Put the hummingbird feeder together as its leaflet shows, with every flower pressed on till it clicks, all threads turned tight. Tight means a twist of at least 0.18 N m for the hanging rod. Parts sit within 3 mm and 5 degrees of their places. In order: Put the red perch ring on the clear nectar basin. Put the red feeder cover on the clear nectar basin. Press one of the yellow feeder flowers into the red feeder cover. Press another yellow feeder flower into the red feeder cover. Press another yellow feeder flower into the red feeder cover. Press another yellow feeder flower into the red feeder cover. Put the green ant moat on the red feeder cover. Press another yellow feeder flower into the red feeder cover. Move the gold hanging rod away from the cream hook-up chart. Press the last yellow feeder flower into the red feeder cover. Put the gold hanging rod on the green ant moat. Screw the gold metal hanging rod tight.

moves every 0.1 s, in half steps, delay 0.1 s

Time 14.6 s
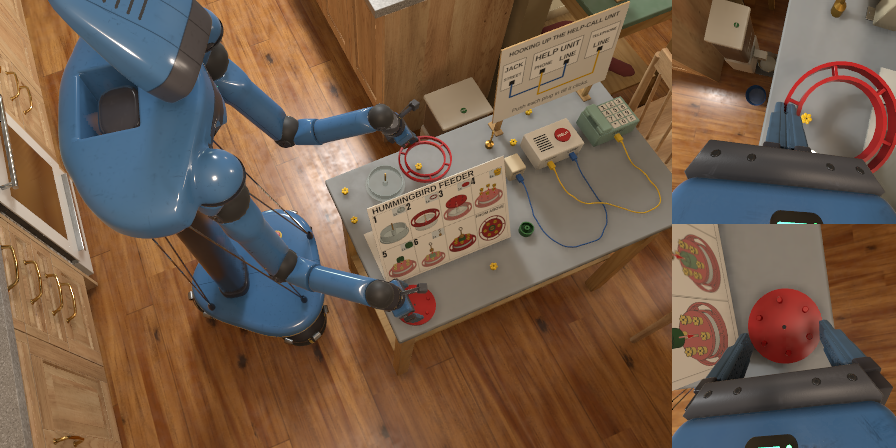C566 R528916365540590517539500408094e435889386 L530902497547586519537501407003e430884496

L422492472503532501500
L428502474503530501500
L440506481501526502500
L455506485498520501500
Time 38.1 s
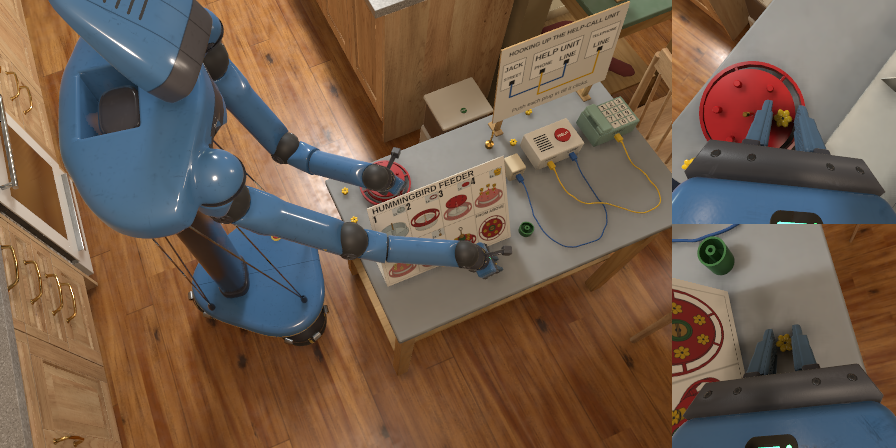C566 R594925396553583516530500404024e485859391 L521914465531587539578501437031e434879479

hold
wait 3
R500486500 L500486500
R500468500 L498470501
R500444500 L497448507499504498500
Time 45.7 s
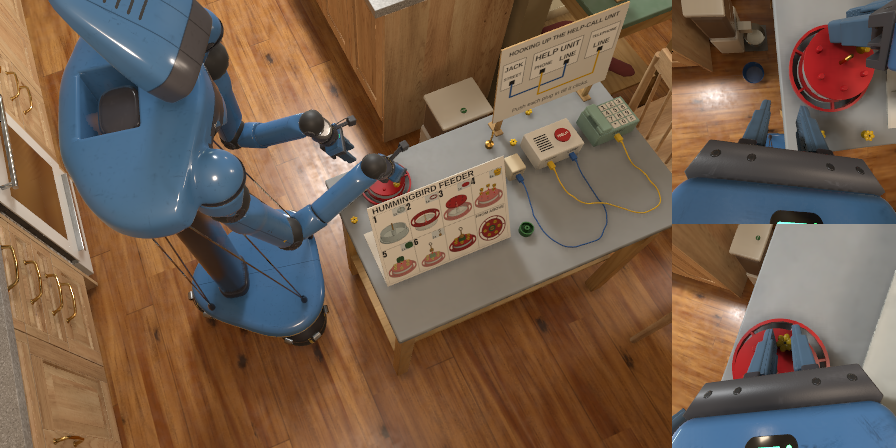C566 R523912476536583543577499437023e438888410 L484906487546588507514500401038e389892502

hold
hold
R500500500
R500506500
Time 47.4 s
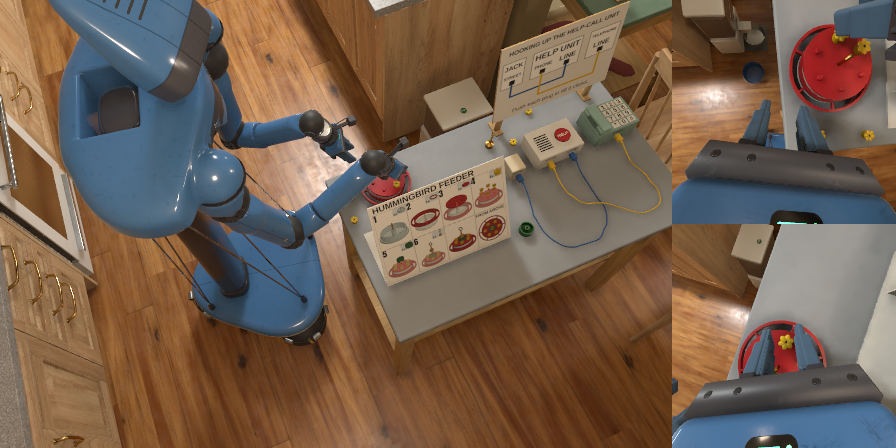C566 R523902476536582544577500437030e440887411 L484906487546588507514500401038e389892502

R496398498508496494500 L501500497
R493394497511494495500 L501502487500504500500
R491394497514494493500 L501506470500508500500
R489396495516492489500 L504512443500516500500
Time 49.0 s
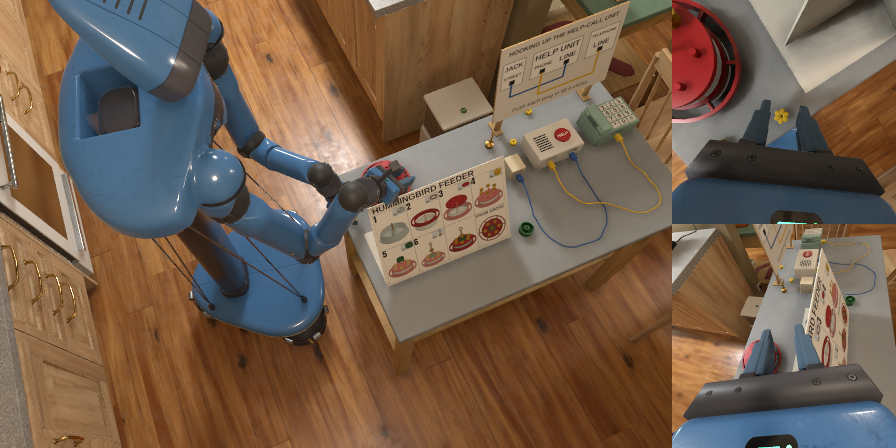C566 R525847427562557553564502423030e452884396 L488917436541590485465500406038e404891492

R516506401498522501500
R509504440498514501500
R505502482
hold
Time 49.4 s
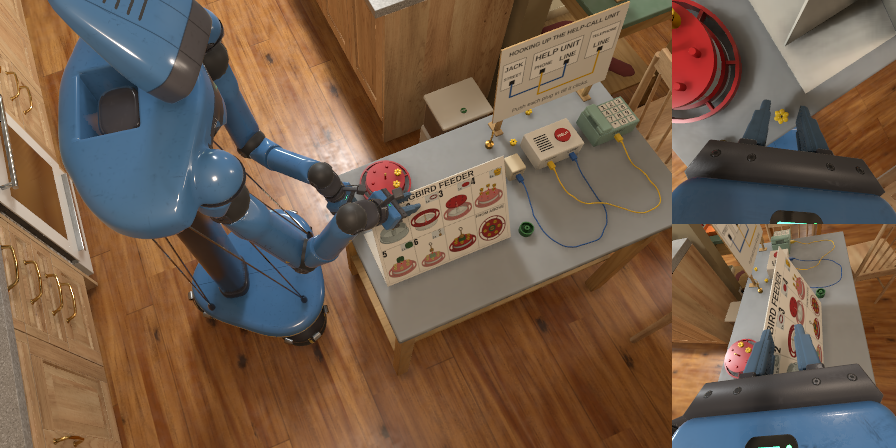C566 R528848413567558546555502417030e451885391 L488917436541590485465500406038e404891492

hold
hold
hold
L499508498
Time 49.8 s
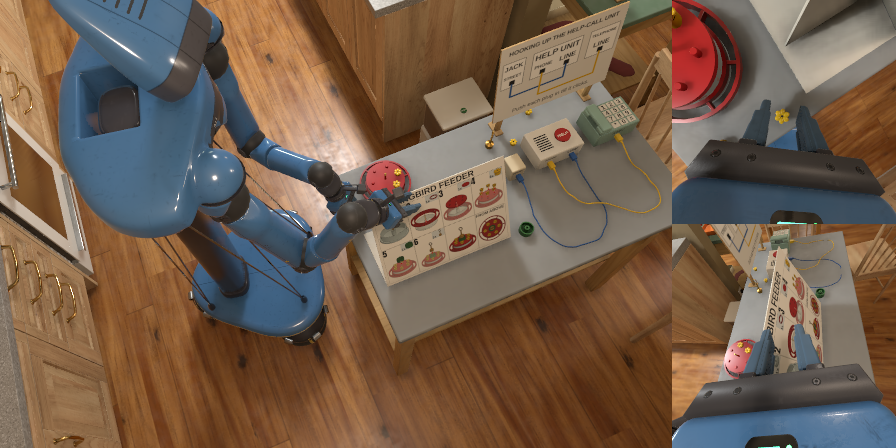C566 R528848414567558546555502417030e451885391 L488917436541590485465500406038e404891492

L499518498
L498524501
L498526501
L500522500
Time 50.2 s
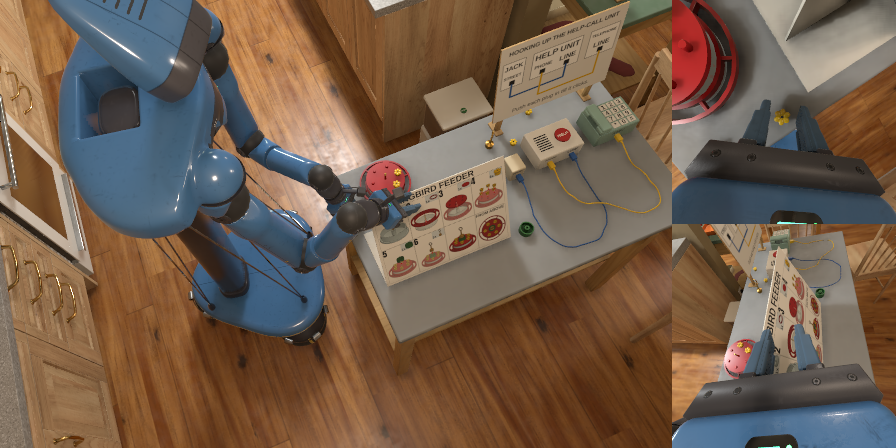C566 R528848414567558546555502417030e451885391 L487923436541590485465500406038e403891493

L500516500
L500510500
hold
hold
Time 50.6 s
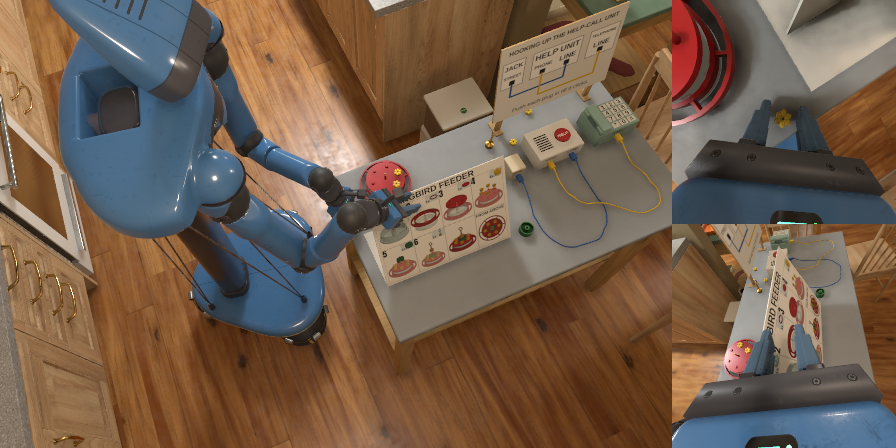C566 R528848414567558546555502417030e451885391 L487925437541590485465500406038e402891493

L498500501500500500462
hold
hold
L500498500
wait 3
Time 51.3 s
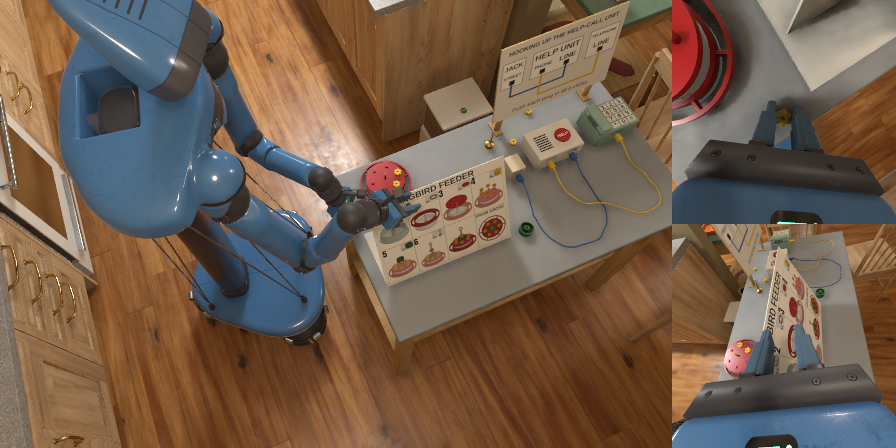C566 R528848414567558546555502417030e451885391 L487925437541590485465500406024e402891493

hold
R507502454500510500500 L500490500
R514506408500520500500 L501476502
R514510390500522500500 L509460513500490500500
R511514390499520503500 L515450526500480500500
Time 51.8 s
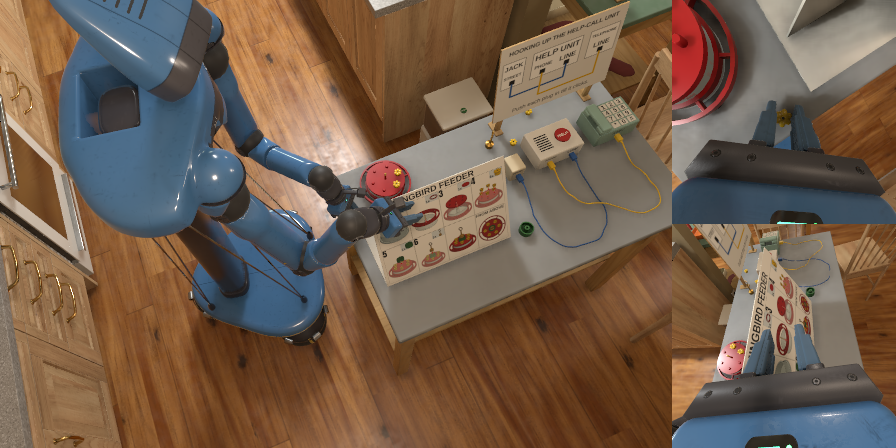C566 R530849398572558538546502411030e449885386 L488920438541590486468499405024e403891492

R508516392498520504500 L522448538502474499500
R505516394498520504500 L525450546502470499500
R500520395499520506500 L526460548500468500500
R497524395497520507500 L526470548500466500500
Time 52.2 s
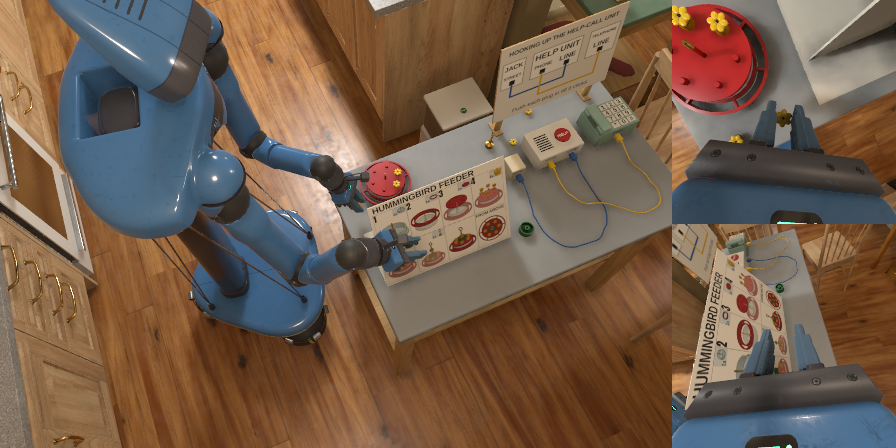C566 R531854374575561527532503405030e448884378 L493909447544590495490499401024e408890490

R496526396496518508500 L524482549500466500500
R494528397497516509500 L525492546500468500500
R490530398498516511500 L525504546501468502500
R486532400498514511500 L524510544501468502500
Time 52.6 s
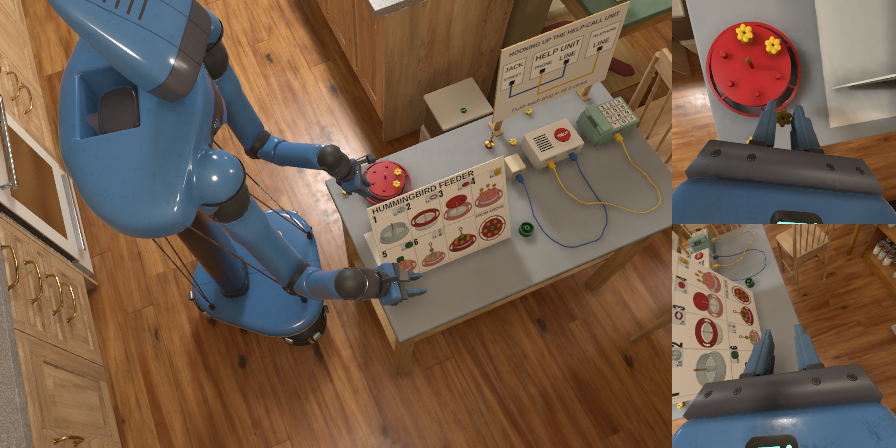C566 R530860351573566516519503402030e446883371 L499907458543590506515499401024e411890490

R484534399496514512500 L521514544502470499500
R484534399496514512500 L518514536502476499500
R480536402496514512500 L513510525500482500500
R479534410498514511500 L506504513500490500500
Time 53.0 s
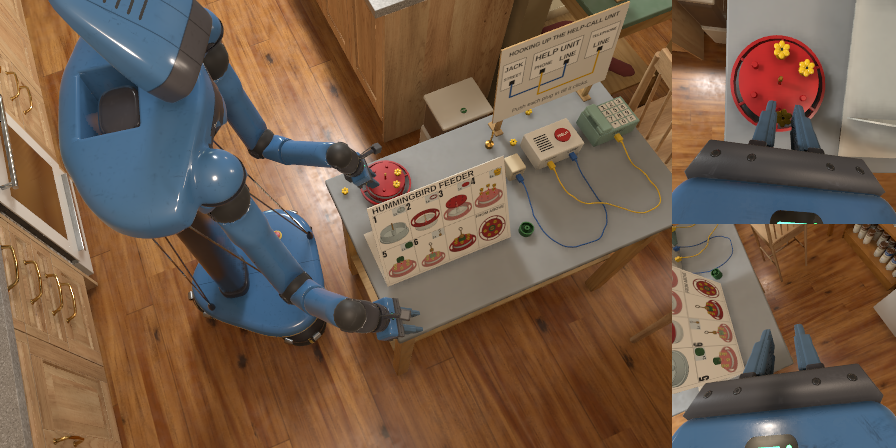C566 R526868328568573508509502400030e446881364 L503910466541590514534500406024e413889490

R487522446 L502502506
R496506483 L499500503500498500500
R500498500498500501500
R499498503
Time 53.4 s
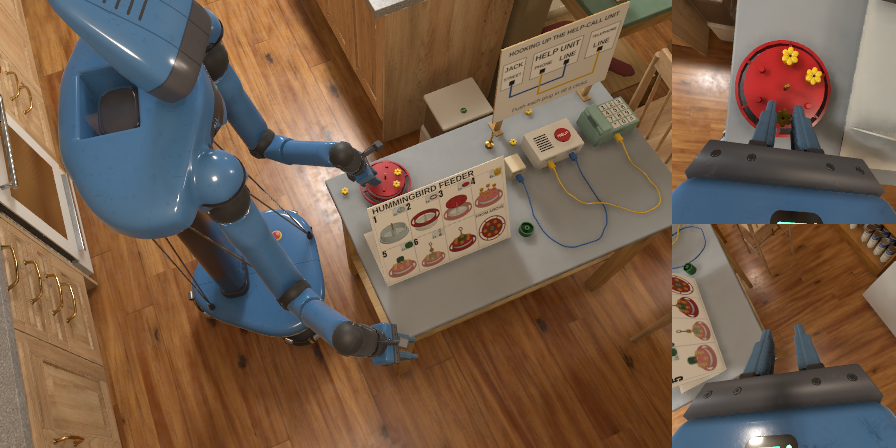C566 R524871321566575506506502400030e445880362 L503911466541590515536500407024e414889490

L500500500
L499502498
L499504498
L499508498
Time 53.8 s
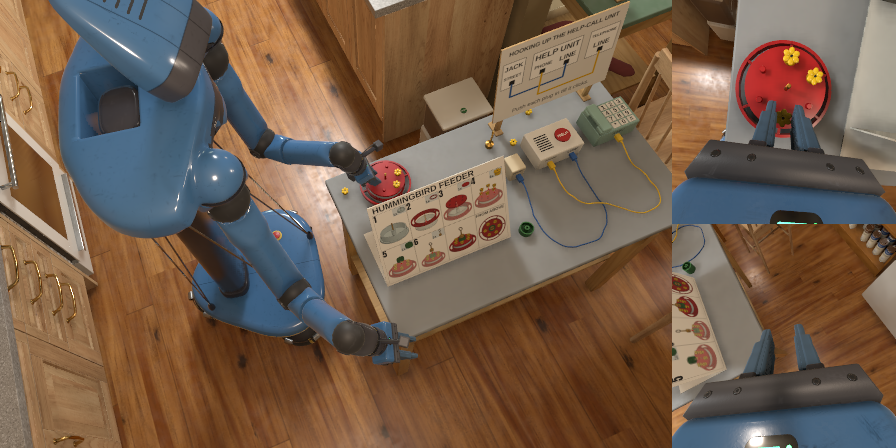C566 R524871321566575505506502400030e445880362 L503911466541590515536500407024e413889490

L499512498
L500514500
L500514500
L500516500
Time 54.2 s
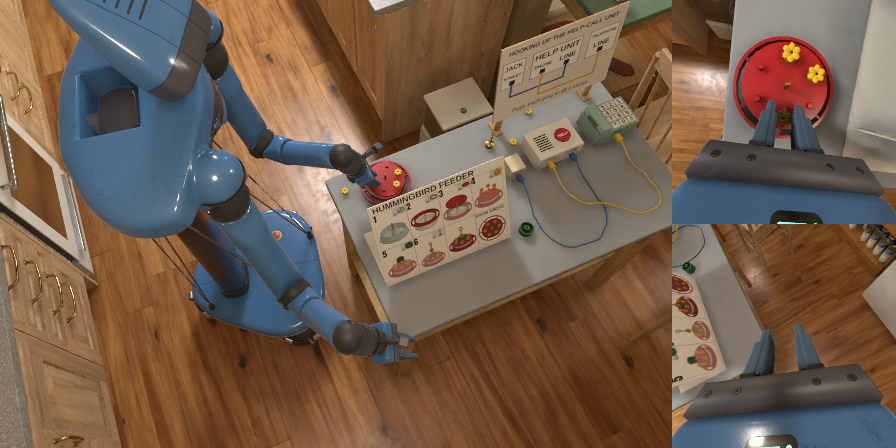C566 R524871321566575505506502400030e445880362 L503914466541590515536500407024e413889491

L500520500
L500522500
L500522500
hold
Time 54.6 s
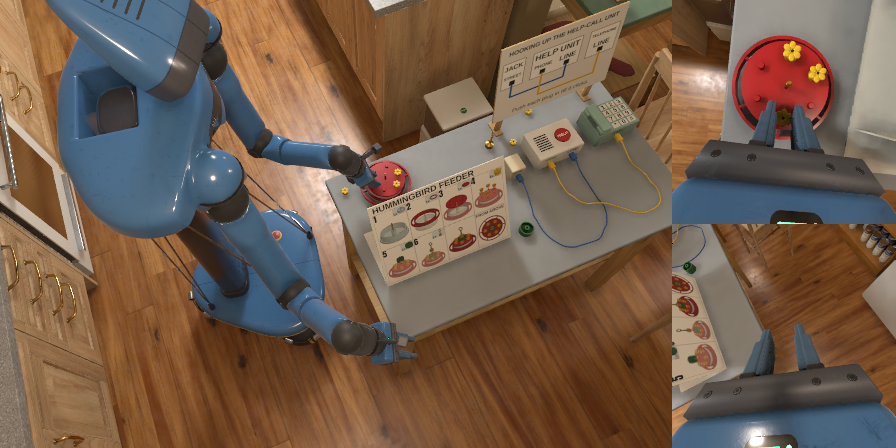C566 R524871321566575505506502400030e445880362 L503914466542589516536499407024e412889491

hold
L500512500
L500502500
L500494500
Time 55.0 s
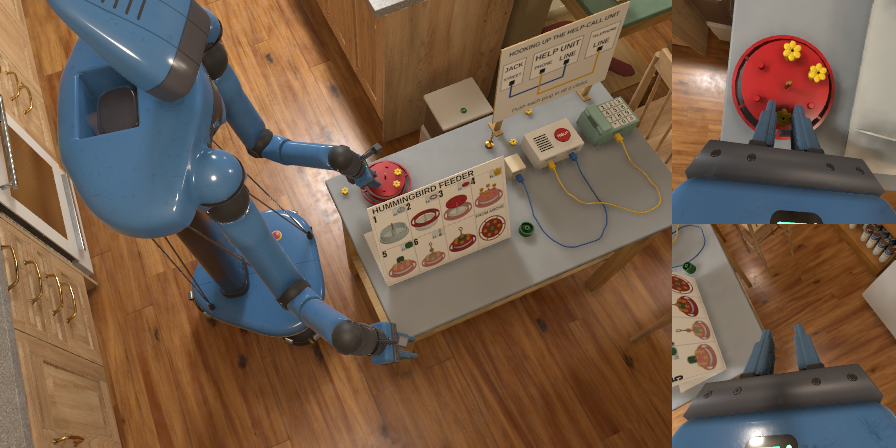C566 R524871321566575505506502400030e445880362 L503914466541590515536500407024e412890491

L500488500
L500488500
hold
hold
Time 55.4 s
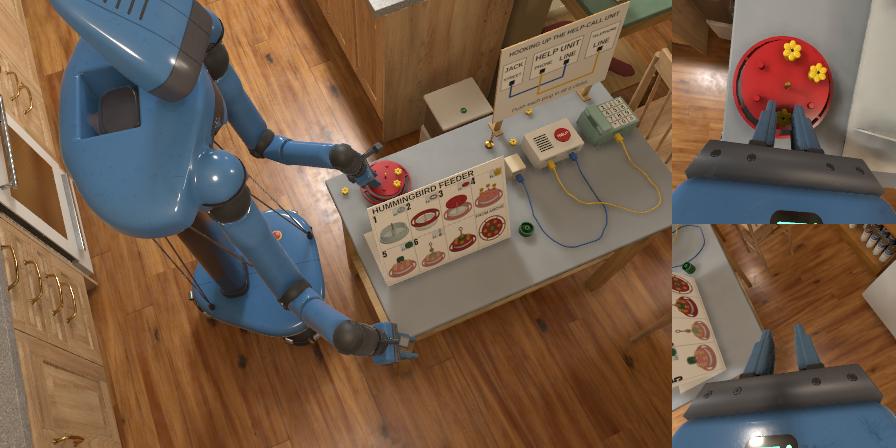C566 R524871321566575505506502400030e445880362 L503913466540590515536500407024e413889490

hold
L500506500
L500512500500500500510
L498508501500500500507
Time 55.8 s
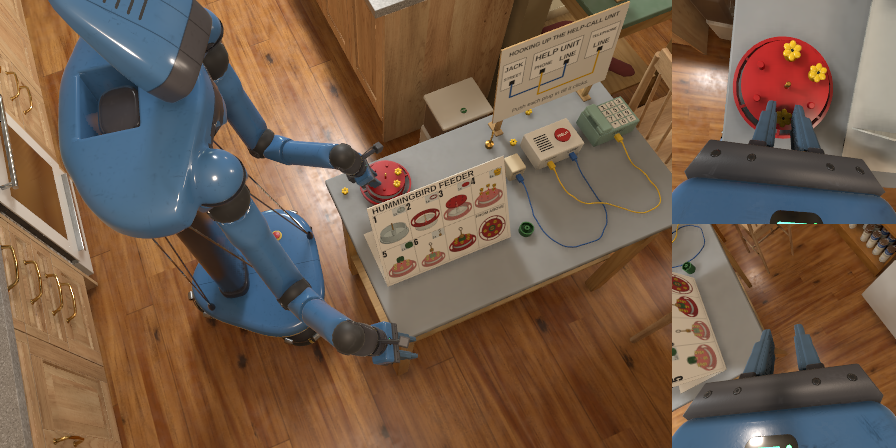C566 R524871321566575505506502400030e445880362 L503914466540590515536500407024e413889491

hold
hold
hold
hold
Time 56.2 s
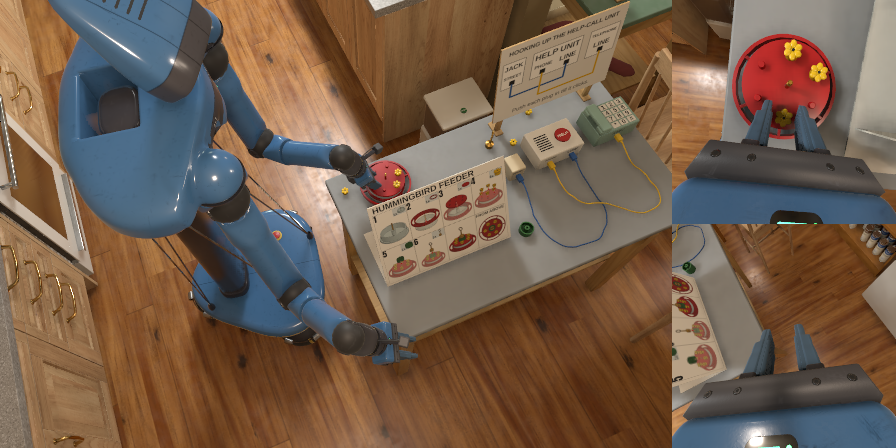C566 R524871321566575505506502400030e445880362 L503914466540590515536500407031e412889491

hold
hold
R484518460499506506500 L500490500
R467538421499510513500 L497482499500502500507
R456546412499510516500 L481480496502506499500
